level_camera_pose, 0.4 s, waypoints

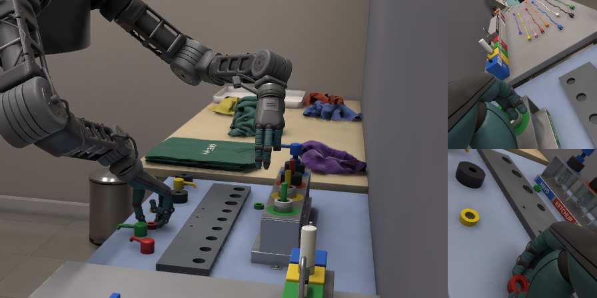R -150 544 1519, 0 100 0, 89 0 45, 20, tips 15 28 124, 24 62 126, 7 63 125, -10 40 62. L 100 369 1472, -1 100 -3, 2 3 100, 64, tips 15 -7 124, 24 -87 125, 7 -86 125, -10 -40 66. Base. Camera 559, 1 23 97, 100 -4 0
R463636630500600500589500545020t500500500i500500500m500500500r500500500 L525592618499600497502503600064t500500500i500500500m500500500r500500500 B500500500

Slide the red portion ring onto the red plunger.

R464632630500600500589500546005t501510498i499495499m500495498r500501495 L515597641499600499526502597064i500501500
